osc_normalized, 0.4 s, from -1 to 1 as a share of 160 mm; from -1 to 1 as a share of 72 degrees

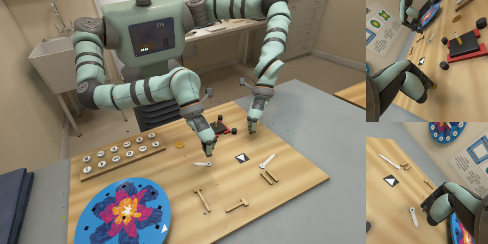R 625 -33 70, 0 0 -100, 100 0 0, 0, tips 17 37 68, 14 40 105, 5 37 63. L 577 161 30, 0 0 -100, -65 76 0, 0, tips 18 -37 67, 15 -39 104, 5 -37 63. Base. Camera 955 -204 480, -74 25 -62, 40 91 -10

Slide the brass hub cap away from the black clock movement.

[-0.001, -0.002, 0.001, 0.000, 0.000, 0.000, 1.00, 0.000, 0.000, 0.000, 0.000, 0.000, 0.000, 0.000, 0.000, 0.000, -0.004, 0.062, -0.008, 0.000, 0.000, 0.000, 1.00, 0.000, 0.000, 0.000, 0.000, 0.000, 0.000, 0.000, 0.000, 0.000, 0.000, 0.000, 0.000]
